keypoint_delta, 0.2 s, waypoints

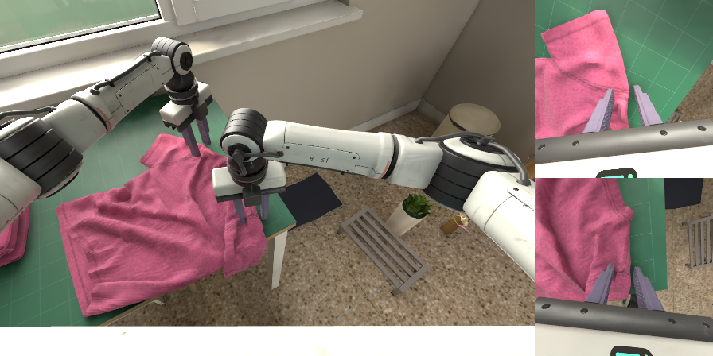R -34 521 261, 0 100 0, 98 0 19, 39. L -187 521 475, 0 100 0, 46 0 89, 40. Base. Head 0 55. Camera 1295, 0 82 57, 100 0 0

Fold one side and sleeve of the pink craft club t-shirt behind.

R505502502506499500497499498 L500501500 B500500500
